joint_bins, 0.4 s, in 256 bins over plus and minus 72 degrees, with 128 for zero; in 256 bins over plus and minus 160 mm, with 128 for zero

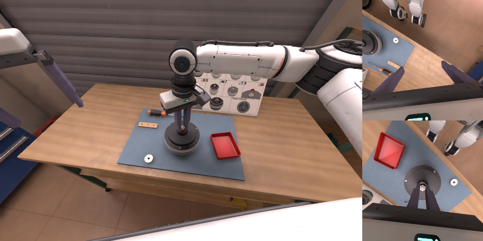R joints 94 23 -91 99 94 -90 -122, 436 -57 137, 0 0 -100, -31 95 0, 18. L joints 116 58 -90 102 108 -108 -109, 420 300 289, 0 0 -100, -40 92 0, 128. Torso joints 384. Base. Head -8 49. Camera 148 -11 510, 65 -9 -75, -14 -99 0

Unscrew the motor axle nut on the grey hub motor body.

128 128 128 127 128 128 93 56 128 128 128 128 128 128 128 255 128 128 128 128 128 128
